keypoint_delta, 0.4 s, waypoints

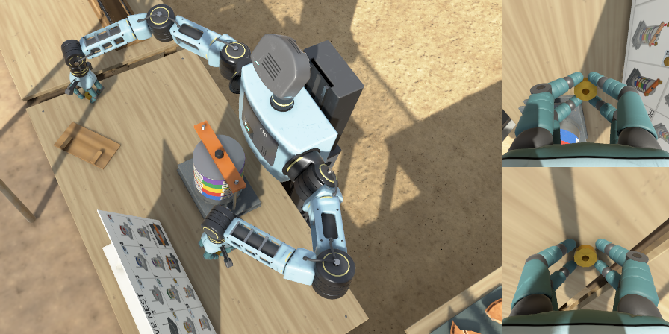R -479 1439 1030, 0 100 0, -93 0 36, 27, tips 19 -21 131, 19 22 131, -19 22 131, -19 -22 131. L 3 1337 427, 0 100 0, -92 0 -39, 5, tips 19 11 129, 19 -11 129, -19 -11 129, -19 11 130. Base. Camera 1458, 7 88 46, 100 -8 0

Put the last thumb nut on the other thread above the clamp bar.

R500503500476499510525499490t500514497i500482495m500482495r500518495 L500500500505500502496500498t498491496i505518491m505515493r505482491 B500500500
